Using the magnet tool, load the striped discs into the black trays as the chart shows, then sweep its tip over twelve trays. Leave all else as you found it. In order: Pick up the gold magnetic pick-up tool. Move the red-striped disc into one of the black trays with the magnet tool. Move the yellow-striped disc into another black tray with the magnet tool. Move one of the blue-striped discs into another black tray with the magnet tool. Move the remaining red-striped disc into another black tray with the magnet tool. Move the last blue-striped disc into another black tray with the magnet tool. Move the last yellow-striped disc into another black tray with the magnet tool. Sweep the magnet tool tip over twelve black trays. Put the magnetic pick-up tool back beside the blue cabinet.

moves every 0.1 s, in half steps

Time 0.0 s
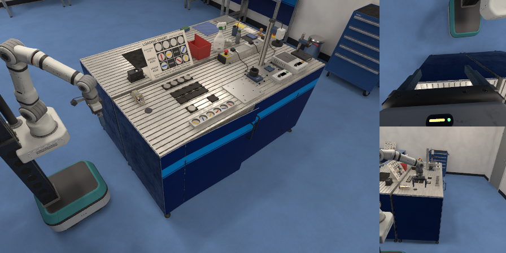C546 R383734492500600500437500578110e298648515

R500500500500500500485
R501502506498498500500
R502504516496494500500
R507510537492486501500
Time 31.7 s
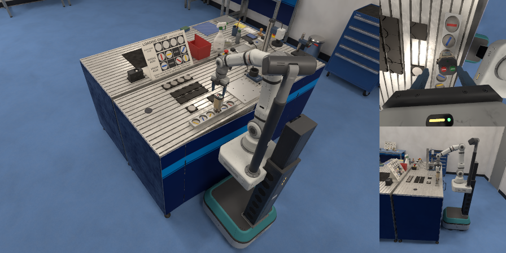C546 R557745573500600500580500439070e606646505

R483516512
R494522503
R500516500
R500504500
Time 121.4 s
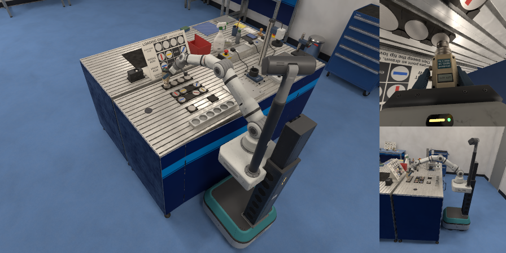C546 R463763643437575520469499405064e557692562

hold
hold
R502490498
hold
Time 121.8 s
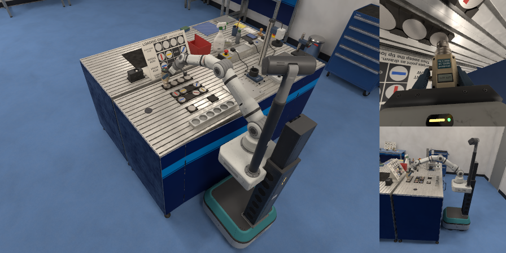C546 R463763642437575520469499405064e557692562

R504480496
R511468495500502500500
R527442489498506500500
R548424480494512497500
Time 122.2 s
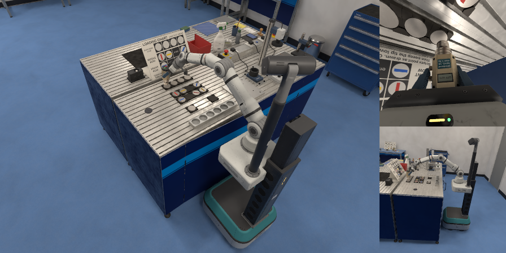C546 R465758642438576520468499405064e559688560

R573418471492520495500
R594430461488528495500
R607450454487532493500
R615466453487532493500
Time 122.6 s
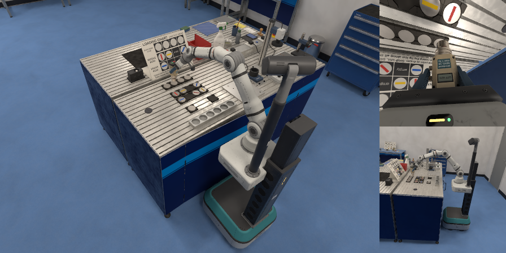C546 R482745635445579526451494413064e570671550

R617476451487532493500
R619476451485534491500
R619476451485534491500
R617476449487534491500
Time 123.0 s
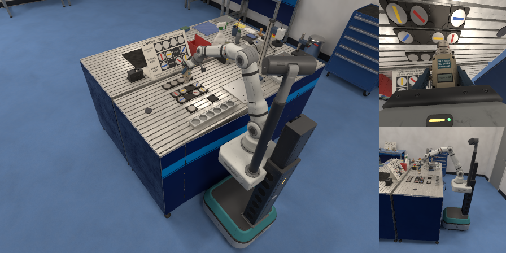C546 R506741625457585529431490428064e583658537

R619478449487534491500
R619476449487536493500
R619478449485536493500
R617478449485534491500
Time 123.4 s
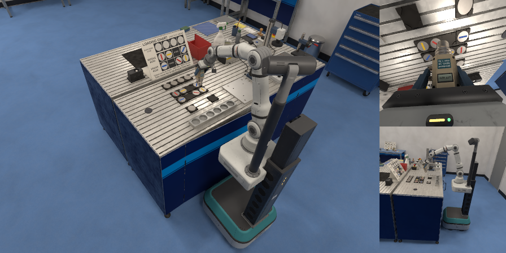C546 R530737614469590531415488448064e595650523

R617478449485534491500
R617476449487534491500
R620476447487534491500
R618476447487534491500
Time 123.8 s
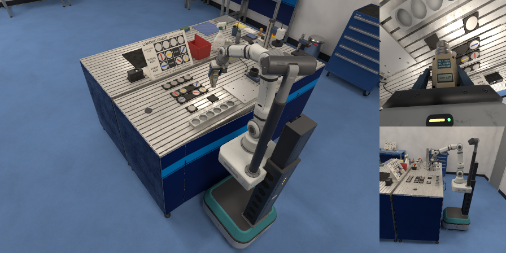C546 R554733604482594528405490471064e605646510

R618478447485534491500
R618478447485534491500
R618478447487534491500
R613476449487534493500
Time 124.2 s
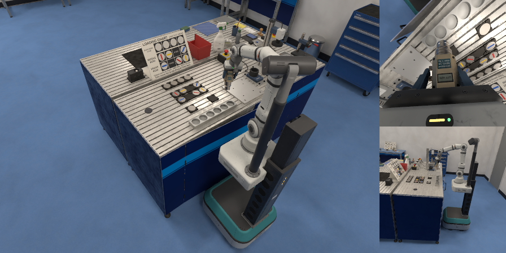C546 R578729593494598521400494496064e612645496

R599478455489530493500
R582482464489524493500
R557488473493516493500
R536490483494510497500
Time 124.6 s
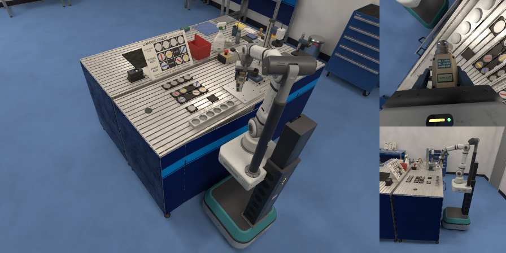C546 R594726585500599515401498513064e614646488

R517492492498506498500
hold
R500496498
hold
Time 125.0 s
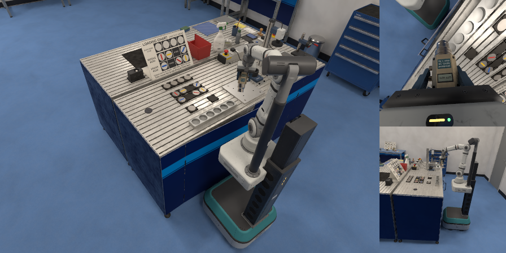C546 R597726584502599514401500516064e614646487

hold
hold
B498500502
B493500508
B486500518
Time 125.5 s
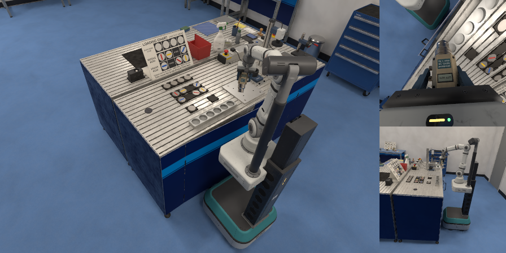C546 R597726583503599514401500516064e615646486

B479499532
R500492496 B471499544
B464499555
B457498567
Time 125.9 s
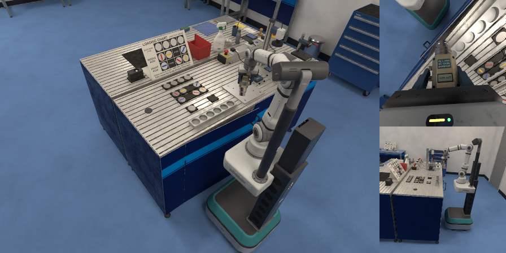C546 R598726575502599514401500511064e622646477

B453498577
R500494496 B449498584
B446496595
B444495602
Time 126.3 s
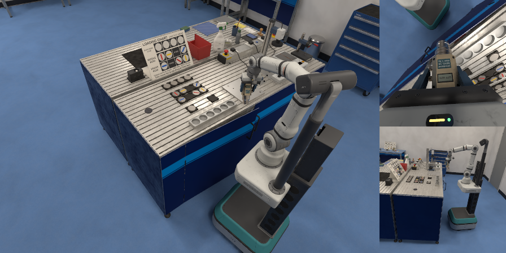C546 R598726552499599514400500494064e637646462

B443494604
R500492498 B444495603
R496494498500498500500 B445493604
B447491598
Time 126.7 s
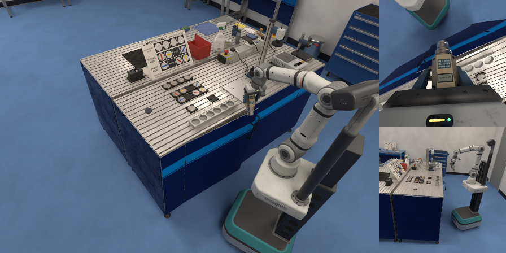C546 R600726527497599514404501473064e657646447

B452493590
B458493581
R490496497 B458488559
B465491542
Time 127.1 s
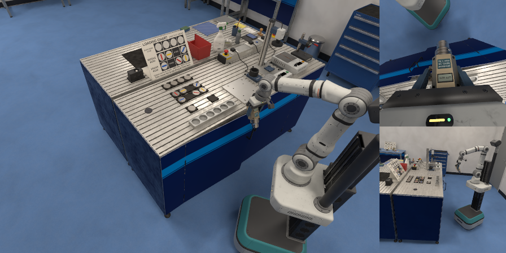C546 R602726504494599513412501452064e675646438

R502494504498502502500 B475495527
R487498493 B483492511
B491491500
B498491500
